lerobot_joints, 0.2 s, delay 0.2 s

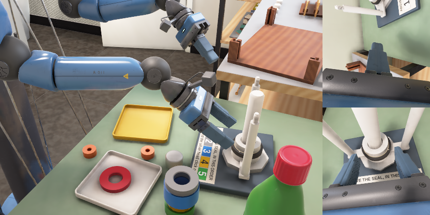R joints -17 6 83 -20 -39 -154, 631 -97 936, 80 2 -60, 2 -100 0, 70. L joints -1 -5 109 31 -57 53, 555 108 1021, 70 -45 -56, -47 30 -83, 0. Torso joints 806. Base. Camera 644 -693 1418, -23 78 -58, 96 28 -1
{"right_j1.pos": -17.0, "right_j2.pos": 5.8, "right_j3.pos": 83.2, "right_j4.pos": -20.3, "right_j5.pos": -38.6, "right_j6.pos": -154.3, "right_grip.pos": 75, "left_j1.pos": -1.4, "left_j2.pos": -5.4, "left_j3.pos": 109.4, "left_j4.pos": 31.1, "left_j5.pos": -56.7, "left_j6.pos": 53.0, "left_grip.pos": 0, "t1.pos": 805.9, "forward.pos": 0.0, "left.pos": 0.0, "turn_left.pos": 0.0}

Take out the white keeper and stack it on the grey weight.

{"right_j1.pos": -15.3, "right_j2.pos": 12.4, "right_j3.pos": 72.7, "right_j4.pos": -18.8, "right_j5.pos": -34.1, "right_j6.pos": -155.7, "right_grip.pos": 75, "left_j1.pos": -1.4, "left_j2.pos": -5.4, "left_j3.pos": 109.4, "left_j4.pos": 31.1, "left_j5.pos": -56.7, "left_j6.pos": 53.0, "left_grip.pos": 0, "t1.pos": 805.9, "forward.pos": -0.1, "left.pos": 0.0, "turn_left.pos": 0.0}
